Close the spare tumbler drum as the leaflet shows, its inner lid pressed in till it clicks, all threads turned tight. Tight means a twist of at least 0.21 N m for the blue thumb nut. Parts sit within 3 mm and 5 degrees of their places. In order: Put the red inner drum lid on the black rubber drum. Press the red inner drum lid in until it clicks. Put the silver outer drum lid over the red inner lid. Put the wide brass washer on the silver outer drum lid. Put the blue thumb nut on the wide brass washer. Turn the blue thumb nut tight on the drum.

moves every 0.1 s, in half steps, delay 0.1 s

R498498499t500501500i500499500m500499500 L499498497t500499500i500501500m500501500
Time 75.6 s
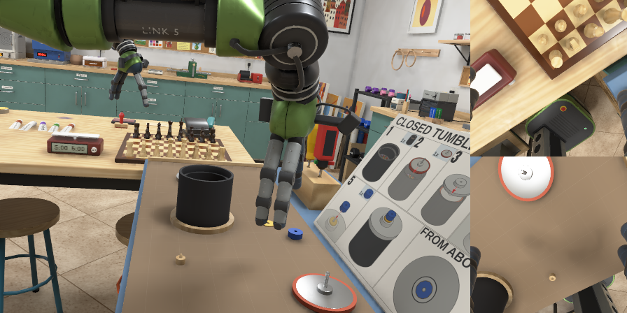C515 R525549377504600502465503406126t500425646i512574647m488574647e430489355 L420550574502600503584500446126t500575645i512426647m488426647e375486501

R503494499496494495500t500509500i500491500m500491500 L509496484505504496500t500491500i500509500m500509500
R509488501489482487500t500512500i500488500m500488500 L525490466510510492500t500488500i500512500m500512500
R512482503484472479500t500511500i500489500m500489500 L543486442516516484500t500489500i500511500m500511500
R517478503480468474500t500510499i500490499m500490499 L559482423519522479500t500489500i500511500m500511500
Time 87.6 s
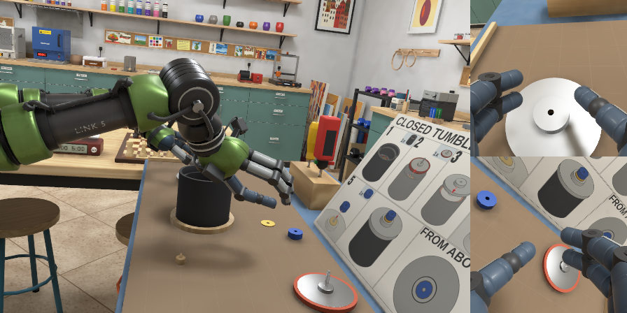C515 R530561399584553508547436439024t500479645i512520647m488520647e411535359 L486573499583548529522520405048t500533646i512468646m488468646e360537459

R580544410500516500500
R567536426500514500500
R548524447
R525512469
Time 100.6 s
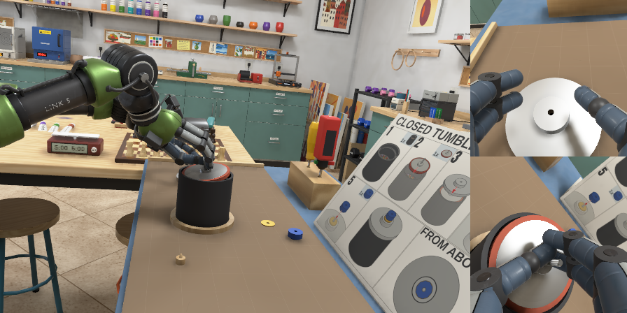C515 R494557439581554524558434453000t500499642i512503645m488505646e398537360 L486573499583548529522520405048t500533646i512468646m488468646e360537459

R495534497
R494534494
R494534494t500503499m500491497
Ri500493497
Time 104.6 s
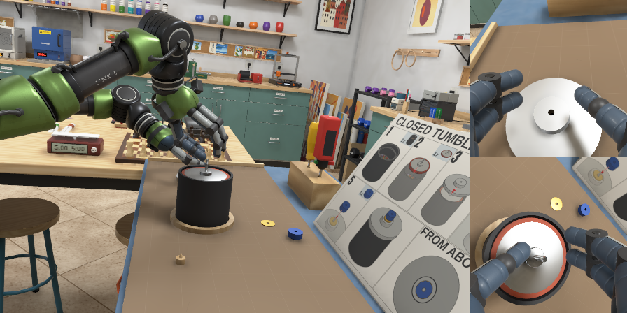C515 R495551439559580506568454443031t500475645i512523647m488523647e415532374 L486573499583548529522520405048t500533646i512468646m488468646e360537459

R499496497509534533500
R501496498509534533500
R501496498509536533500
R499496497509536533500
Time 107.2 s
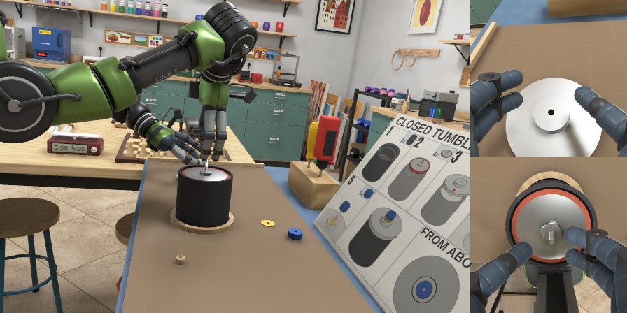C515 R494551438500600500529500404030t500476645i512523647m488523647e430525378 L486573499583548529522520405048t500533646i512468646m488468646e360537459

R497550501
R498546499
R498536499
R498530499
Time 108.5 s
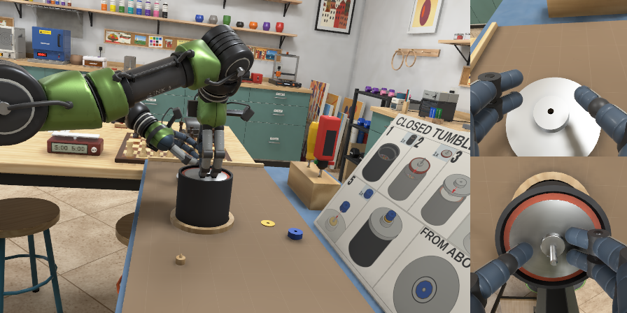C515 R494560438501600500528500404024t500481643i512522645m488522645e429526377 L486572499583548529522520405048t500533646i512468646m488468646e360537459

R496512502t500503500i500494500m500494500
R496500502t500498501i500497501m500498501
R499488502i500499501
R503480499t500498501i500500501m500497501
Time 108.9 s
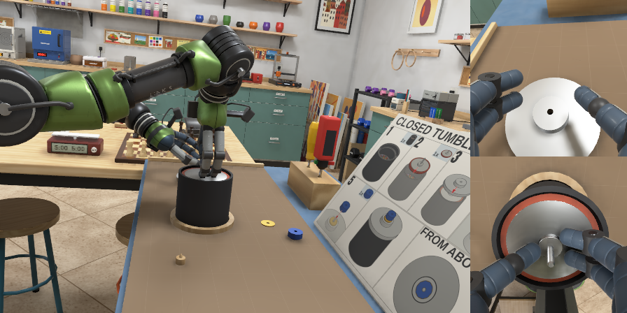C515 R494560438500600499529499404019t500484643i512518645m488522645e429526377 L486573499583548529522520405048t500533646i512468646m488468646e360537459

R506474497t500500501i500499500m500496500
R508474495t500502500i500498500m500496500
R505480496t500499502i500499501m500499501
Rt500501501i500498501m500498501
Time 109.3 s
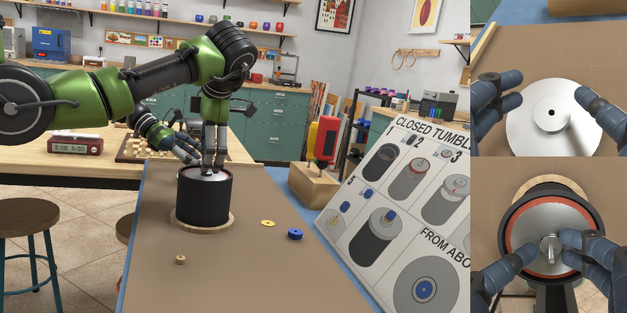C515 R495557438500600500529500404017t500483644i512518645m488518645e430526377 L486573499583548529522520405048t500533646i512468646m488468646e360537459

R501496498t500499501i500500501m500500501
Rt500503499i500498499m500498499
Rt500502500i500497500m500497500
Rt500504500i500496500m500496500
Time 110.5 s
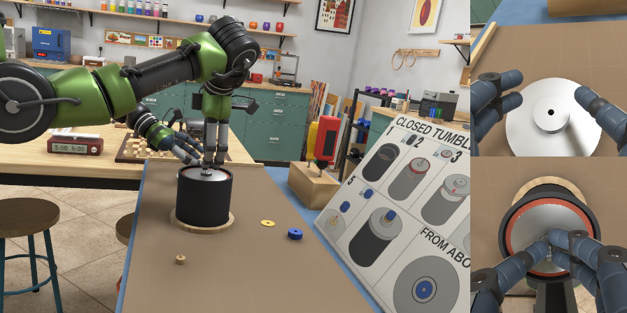C515 R496556438500600500529500404000t500492646i512507647m488508647e430526377 L486573499583548529522520405048t500533646i512468646m488468646e360537459

Rt500507496i500496497m500495497
Rt500510495i500495497m500492496
R498496499
R499494497
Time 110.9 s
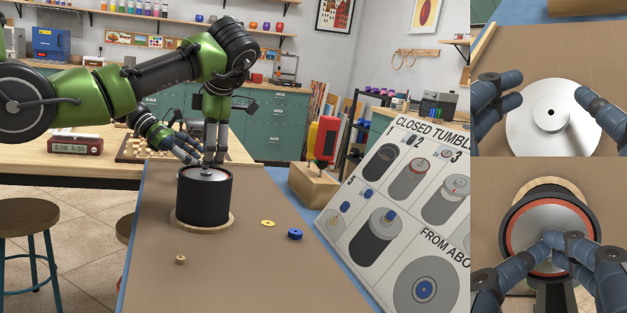C515 R496556438500600500529500404000t500493645i512503645m488508646e430526377 L486573499583548529522520405048t500533646i512468646m488468646e360537459

R499492497
R499490497i500497498
hold
Ri500497499m500491496
hold
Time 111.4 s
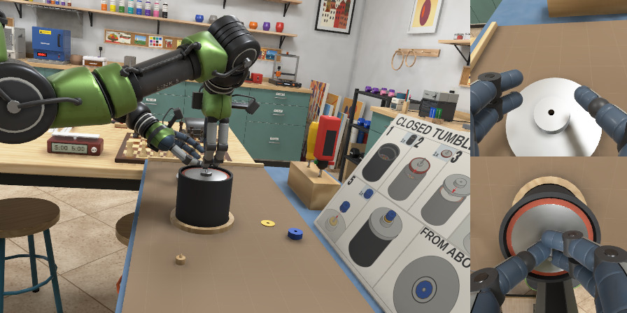C515 R496556438500600500529500404000t500493645i512502644m488508647e431525377 L486573499583548529522520405048t500533646i512468646m488468646e359537459

hold
R497496498t500504498i500498499m500496498 L498518499
Rt500501500i500500499m500499500 L499538497
R497494498t500499500i500501500m500501500 L499550497
R497488498t500498500i500503500m500503500 L498546496
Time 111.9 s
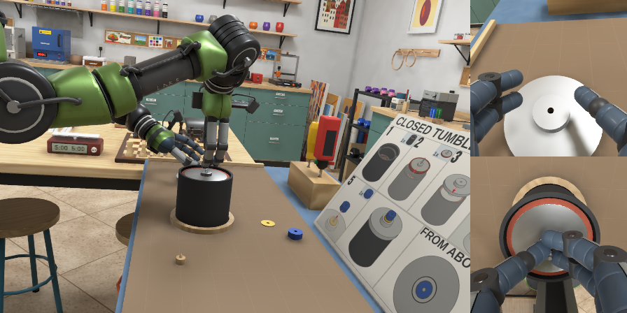C515 R496556438500600500529500404000t500492645i512503644m488508647e430525377 L486576499583548529522520405048t500533646i512468646m488468646e360537459

R498474499t500496499i500504500m500504499 L497536498
R498460499t500494500i500508501m500506500 L498524499t500495500i500504500m500504500
R499454497t500488500i500513501m500510500 L498514499t500488500i500512500m500512500
R499458497t500490501i500512502 Lt500488500
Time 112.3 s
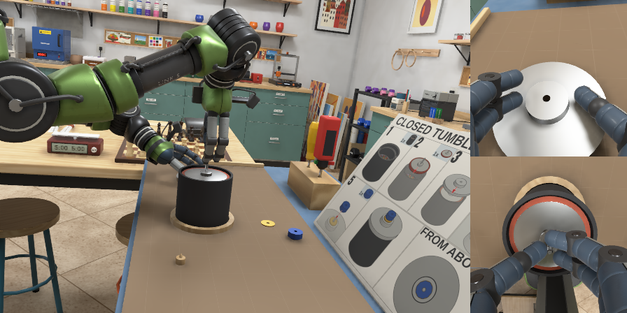C515 R496551438500600500529500404006t500488645i512508645m488513647e432525378 L486581499583547529522520404045t500531646i512470646m488470646e361537460

R498470499i500509502 Lt500495500i500504500m500501500
Ri500505501 Lt500498498i500499499m500504498
Lt500493497i500501499m500508497
Ri500502500 Lt500490496i500504498m500512497
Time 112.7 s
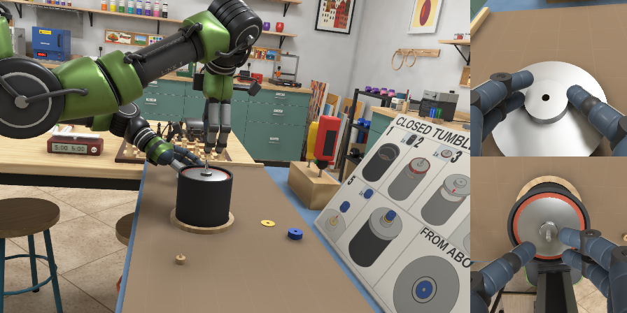C515 R496547438500600500529500404023t500479645i512518647m488520647e433524379 L486582499583547529522519404035t500526645i512477646m488471647e361537460

hold
R498498499 Lt500489497i500506498m500514497
Li500504499
Rt500492502i500508502m500508502
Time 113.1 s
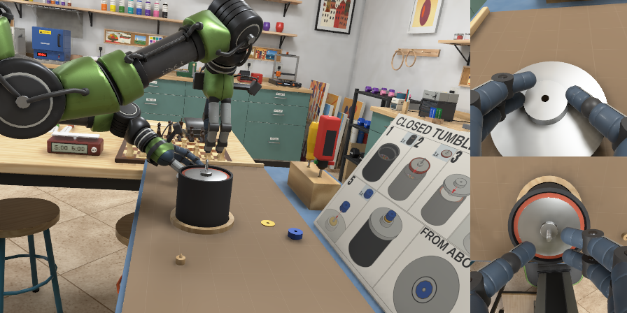C515 R496547438500600500529500404024t500479646i512520647m488520647e433524379 L486582499583547529522520404031t500525644i512482644m488471647e361537460

Rt500475505i500525505m500525505
Rt500458503i500538503m500541503
Rt500458499i500546498m500542499
Rt500468495m500533495
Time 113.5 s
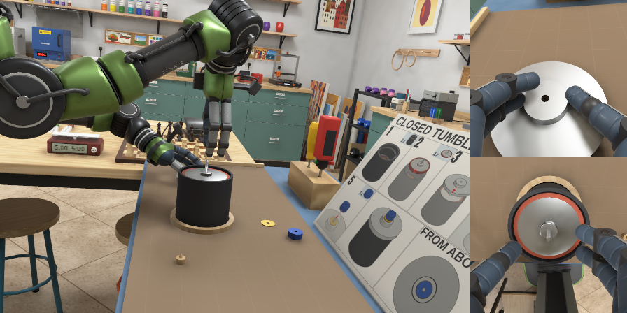C515 R496547438500600500529500404081t500450651i512547651m488549652e433524379 L486582499583547529522520405030t500525644i512484644m488471647e361537460

Rt500482495
hold
Ri500503499
R502502501500502500500t500504500i500497499m500497499 L496500500
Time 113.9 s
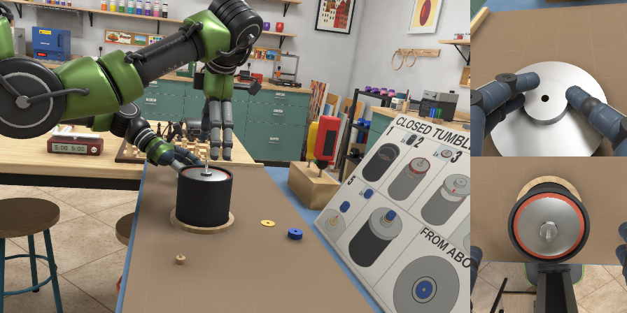C515 R496547438500600500529500404126t500426645i512573647m488573647e433524379 L486582499583547529522520405030t500525644i512484644m488471647e361537460

R522514502500512500500t500513500i500489499m500489499 L497484498
R546528504500526500500m500489500 L497462489500504500500
R566544506500538500500t500511500i500489500m500489500 L505440464500506500500
R576556505500544500500t500511500i500488500m500488500 L512426435500510500500t500494499i500498501m500513497
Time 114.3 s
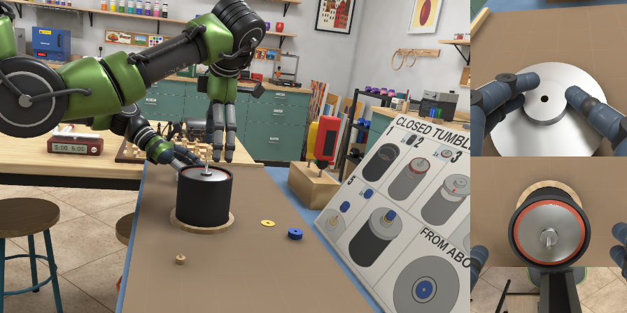C515 R500550438499600500521500402109t500437646i512562646m488563647e435523379 L486579498583548528521520404030t500524644i512484644m488471647e360537459

R579564504501548498500t500512500i500488500m500488500 L520416410500512500500t500495500i500497502m500512498
R579572504499550497500t500511500i500488500m500489500 L522410395500514500500t500494499i500498501
R576576505499550497500t500511498i500488497m500488497 L525408387500514500500t500491498i500501500m500513497
R571580505499550497500t500511493i500488493m500488494 L523406386500514500500t500489497m500513497
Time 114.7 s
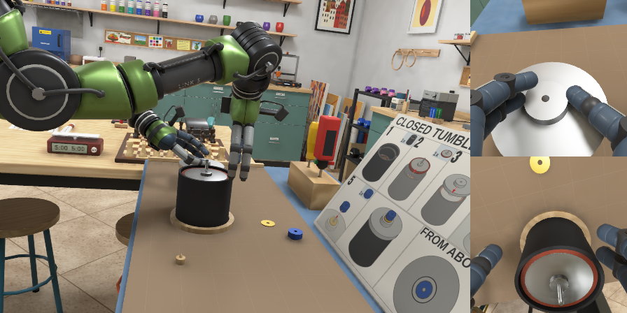C515 R513560440499600500494500400083t500450646i512549647m488550647e439520380 L490566484585548523515520403032t500525645i512481645m488471647e358537459

R567584505501550498500t500512489i500487488m500487489 L524406384501514498500t500488496i500503499m500514496
R564586505501550498500t500513486i500488487m500487487 L524408384500514500500m500515496
R555580505501546498500t500512489i500490490m500489489 L525416378500514500500t500488496i500503499m500516496
R545568503500538496500t500502500i500499500m500500499 L528428373498514499500t500489497m500517496
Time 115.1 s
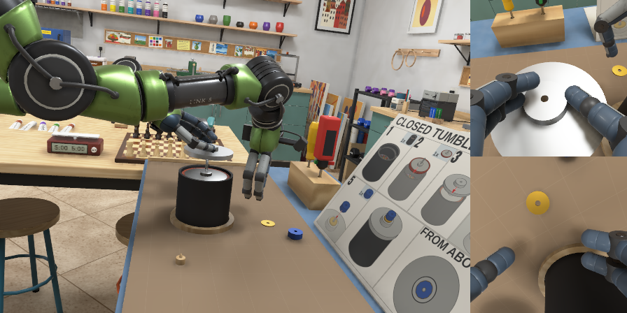C515 R524574441498600500467499406050t500465634i512532634m488532635e444516383 L494551466586548517508520402029t500524645i512484644m488470647e362537460

R530544501500526496500t500501498i500500498m500500498 L527456367498516499500
Rt500502499i500498499m500498499 L527480372498516499500
L521502389500514500500
Rt500503498 L515510416
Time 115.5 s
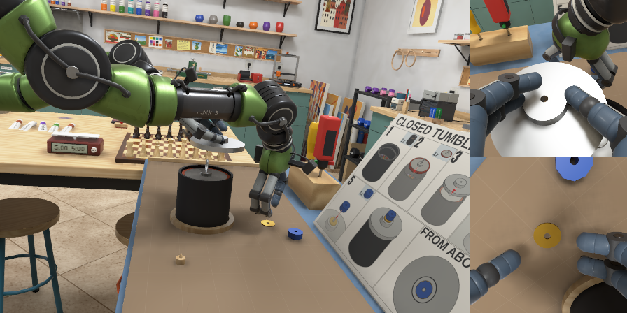C515 R529581441500600500454500411044t500469631i512530631m488530631e446514384 L499545445587548510500520402028t500524645i512486644m488471647e368537459

L507510448500506500500
L504504474t500493499i500497501m500514497
Lt500497500i500494502m500511498
hold
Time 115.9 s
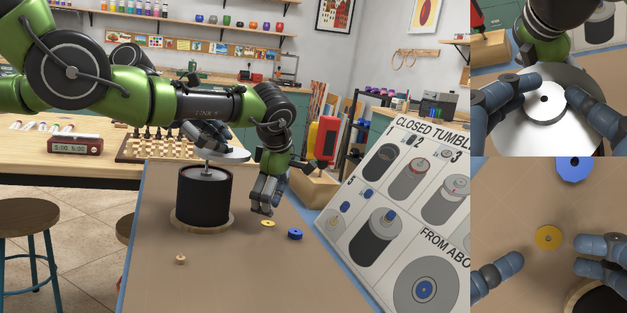C515 R529581441500600500454500411040t500471629i512528631m488528631e446514384 L501546437587548508498520402029t500524645i512485644m488471647e369537458

Lt500495499
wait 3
R497498501
hold
R499498502
hold
hold
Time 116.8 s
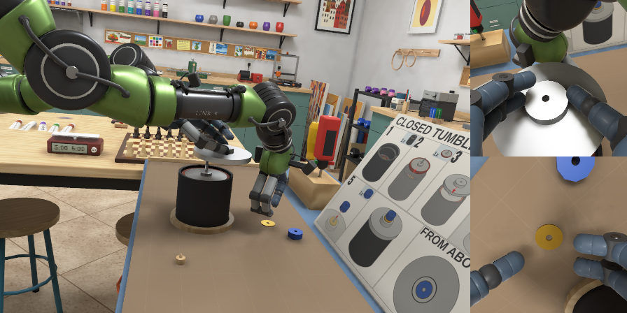C515 R529581442500600500454500411040t500471629i512528631m488528631e446514384 L501546437587548507497520402033t500525646i512480646m488471647e369537458

hold
L475500499501500498500
L454502499
L450512498499500497500
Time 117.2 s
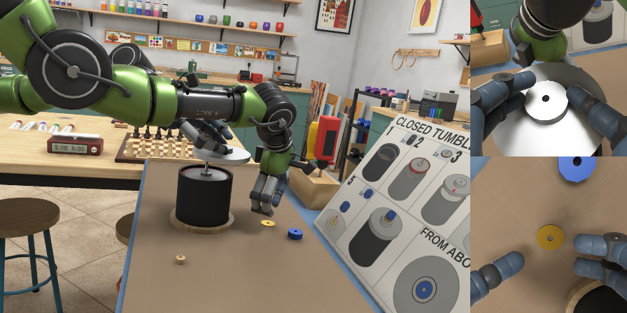C515 R530581442500600500454500411040t500471629i512528631m488528631e446514384 L499547437588548507497520402033t500525646i512480646m488471647e366537459

L462524498499500497500
L478538498
L491546499
L497548498
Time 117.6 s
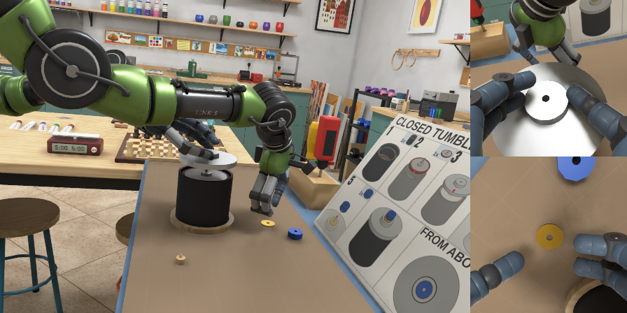C515 R529581442500600500454500411040t500471629i512528631m488528631e446514384 L494552436588547507497520402033t500525646i512480646m488471647e361537459

L498544499
L497528498
hold
L498504499
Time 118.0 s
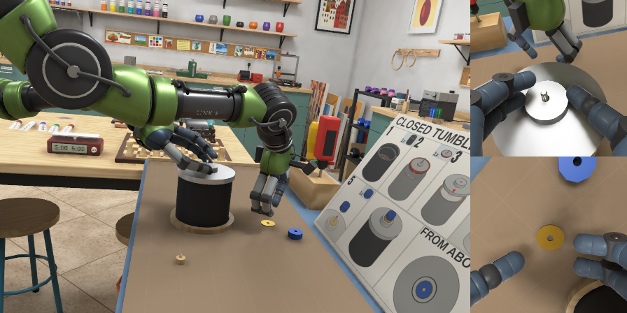C515 R530581442500600500454500411040t500471629i512528631m488528631e446514384 L494557436588547507497520402033t500525646i512480646m488471647e360537459

hold
hold
R498516499 Lt500496499m500507499
R498530496 L498498499t500499500m500503500
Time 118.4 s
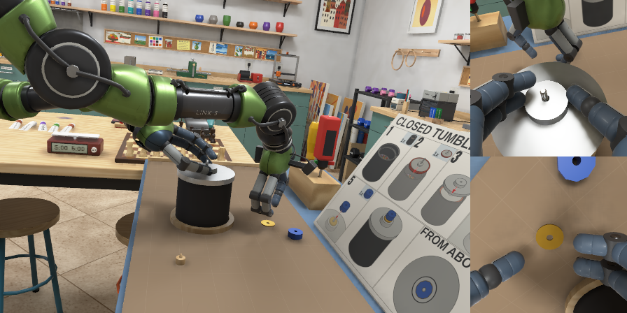C515 R529582442500600500454500411040t500471629i512528631m488528631e446513384 L494557436588547507497520402033t500525646i512480646m488471647e360537459

R498538496 L498496499t500501500i500499500m500499500
R498534496 L498490499t500502500i500497500m500498500
R498526499 L498476499t500503500i500496500m500497500
R498516499t500504500i500495500m500495500 L498462499t500504500i500495500m500496500
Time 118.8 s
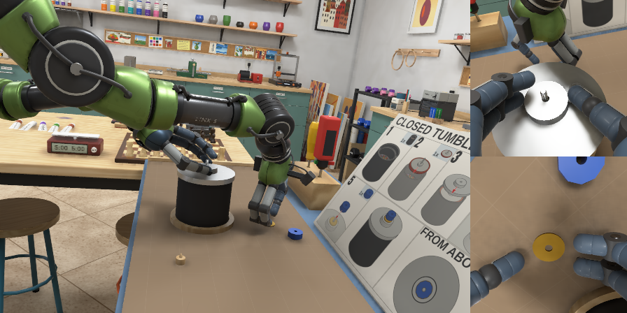C515 R529588441500600500454500411040t500471629i512528631m488528631e447513384 L494556436588547507497520402037t500528646i512478646m488469647e360537459

R497508501t500505500 L498454499t500508500i500489501m500494500
Ri500495500m500495500 L498454499m500497500
Rt500505500i500495500m500495500 L498466499
R497502498t500505501i500495500m500495500 Li500496500m500501499
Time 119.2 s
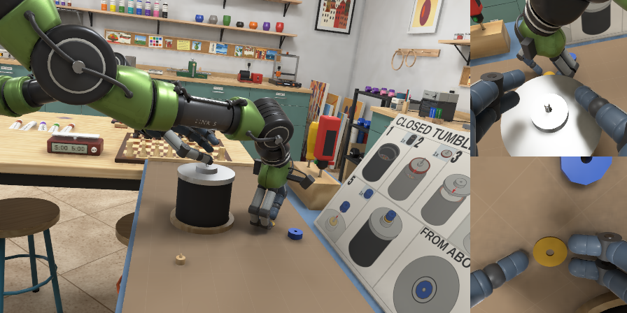C515 R530588442500600500454500411030t500475629i512523631m488523631e448512385 L494549436588547507497520402051t500535646i512468647m488465647e361537459

Rt500505501i500495500m500495500
Rt500505500i500495500m500495500
Rt500506500i500495500m500495500
Rt500506500i500495500m500495500
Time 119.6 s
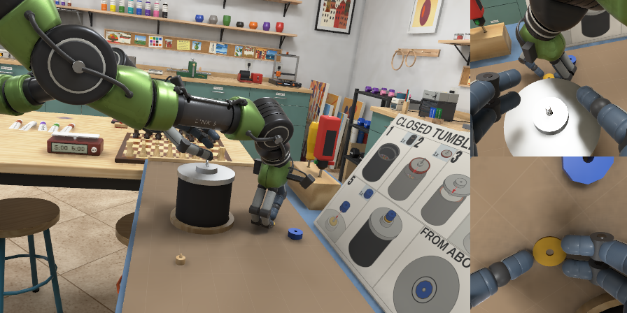C515 R530588442501600500454501411020t500480630i512517631m488517631e448512385 L494549436588547507497520402052t500535646i512466647m488466646e361537459

Rt500505500i500495500m500495500
Rt500505500i500499500m500499500 L494500499t500504499i500496500m500496500
R498496496t500502498i500498498m500498498 L472502493498506503500t500512499i500487500m500487500
R496488495t500504497i500497498m500497498 L443506487493512508500t500520500i500479500m500480500
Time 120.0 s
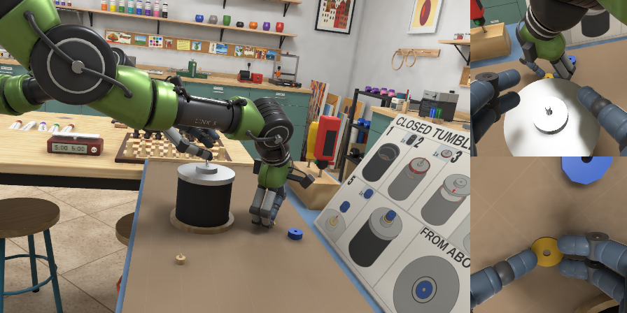C515 R530588442500600500454501411017t500482630i512516632m488516632e448512385 L493549436588547507497520402059t500539645i512463647m488463646e360537459

R495476497 L413522479487520513500t500525500i500474500m500474500
R491460499 L392540474483524518500t500527500i500477500m500475500
R482440499t500505498 L383556471480528518500t500520500i500482500m500481500
R476418497 L386562473480528518500t500513500i500486500m500487500
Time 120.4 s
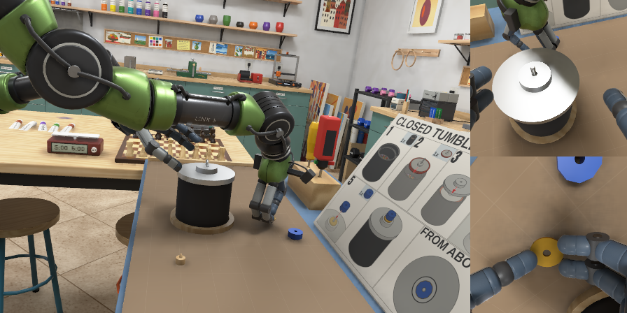C515 R528583441500600500454500411017t500482630i512516631m488515631e445514384 L478554432584554492484511402118t500569646i512434647m488433647e349536460

R469396498 L402556477484524516500t500506500m500493500
R461382496 L423544480487518513500
R445380495 L450528487492512509500i500499500m500499500
R428388492
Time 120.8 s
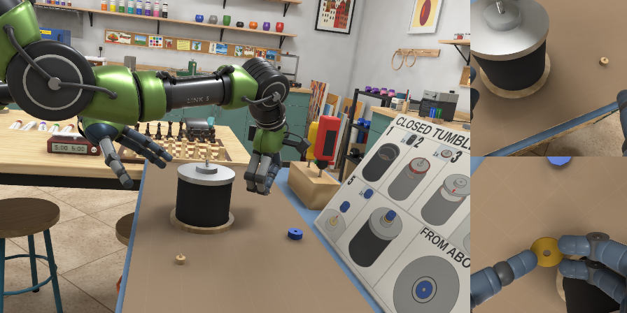C515 R523566441501600500454501411017t500482630i512516631m488515631e440519382 L464562428577559478472501404126t500575646i512426647m488426647e339535460

R405408493
R387430491
R377458493 L498500499
R377478493
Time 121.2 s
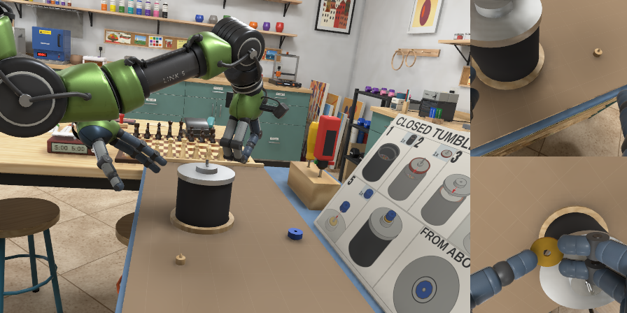C515 R507553440501600501454501411017t500482630i512516631m488515631e430525379 L463563428577560477471500404126t500575646i512426647m488426647e339535460

R396492492
R418496494
R450498494
hold
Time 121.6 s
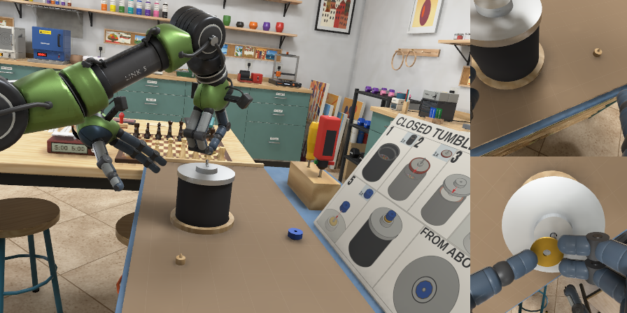C515 R492552439501600500454501411017t500482630i512516631m488515631e420530375 L463563428577560477471500404126t500575646i512426647m488426647e339535460

R489500498
R496500500
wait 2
R509506493
R519512488
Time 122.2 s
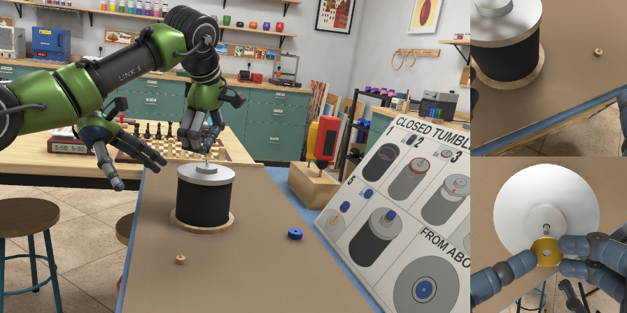C515 R491552439500600500454500411017t500482630i512516631m488515631e420530375 L463563428577560477471500404126t500575646i512426647m488426647e339535460

R519520488
R512524491
R503528495
R499528497
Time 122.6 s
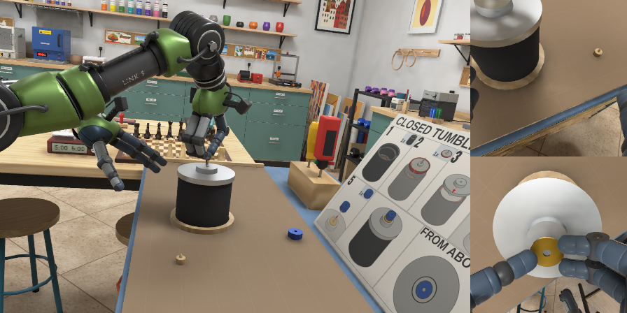C515 R494556437500600500454500411017t500482630i512516631m488515631e420530374 L463563428577560477471500404126t500575646i512426647m488426647e339535460

R497522498
R498512499
hold
hold
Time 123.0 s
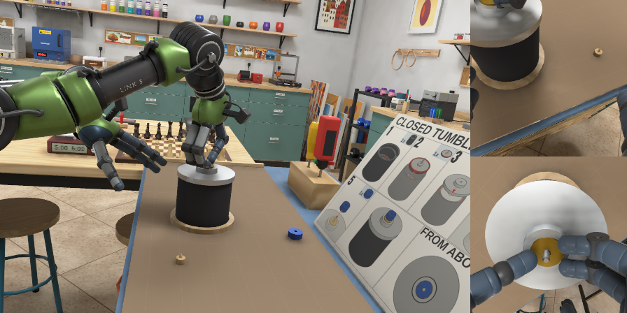C515 R494559437500600500454500411017t500482630i512516631m488516631e419531374 L463563428577560477471500404126t500575646i512426647m488426647e339535460

Rt500503499
Rt500501500i500499500m500499500
Rt500499500i500501500m500501500
Rt500498500i500502500m500502500
R498500499t500496500i500504500m500504500
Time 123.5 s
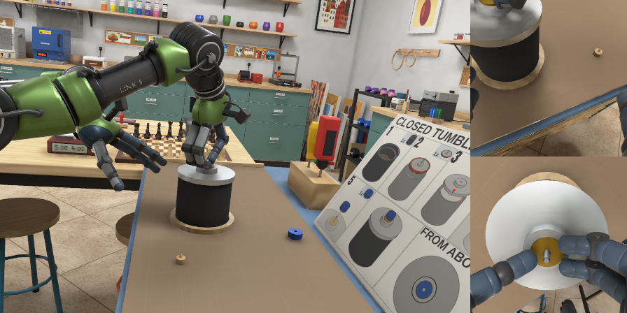C515 R494559437500600500454500411017t500482630i512516631m488516631e419531374 L463563428577560477471500404126t500575646i512426647m488426647e339535460

R498498499t500494500i500505500m500505500
Rt500492500i500507500m500507500
Rt500492500
Rt500494500i500503499
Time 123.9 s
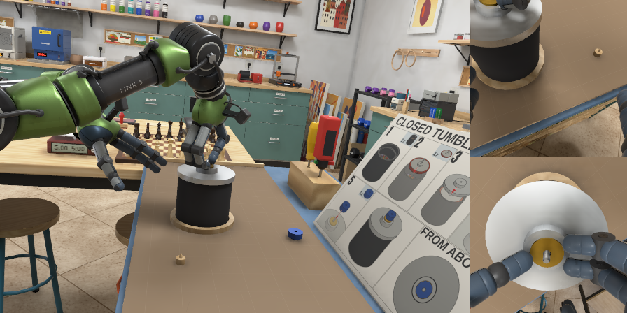C515 R494559437500600500454500411029t500476629i512522631m488522631e419531374 L463563428577560477471500404126t500575646i512426647m488426647e339535460

Rt500499500
Rt500502500
Rt500503500m500500499
R498496499
R498486499
R498476499
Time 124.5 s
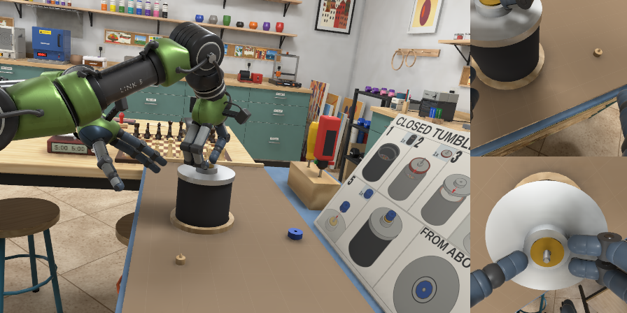C515 R494559437500600500454500411032t500474629i512524630m488524631e420531374 L463563428577560477471500404126t500575646i512426647m488426647e339535460

R498466499
R498464499
R498472499
hold
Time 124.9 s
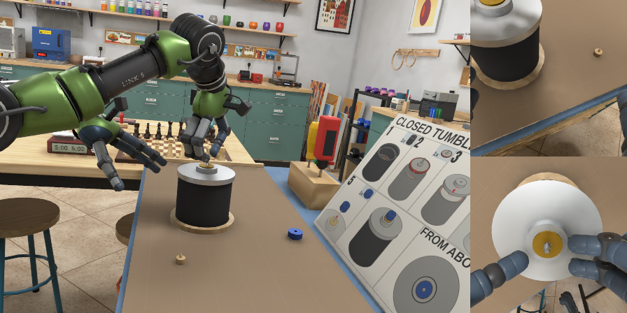C515 R494554437500600500454500411032t500475629i512524630m488524630e421530375 L463563428577560477471500404126t500575646i512426647m488426647e339535460

hold
R498496499
hold
hold
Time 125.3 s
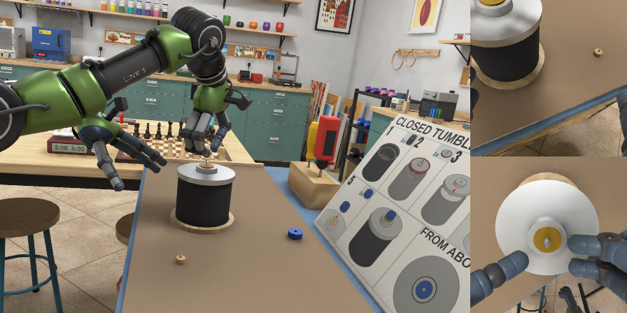C515 R494553437500600500454500411032t500475629i512524630m488524630e421530375 L463563428577560477471500404126t500575646i512426647m488426647e339535460

hold
Rt500494506i500506506m500506506
Rt500478515i500521515m500521515
Rt500461517i500539517m500539517
Rt500460511i500543510m500543510
Rt500473503
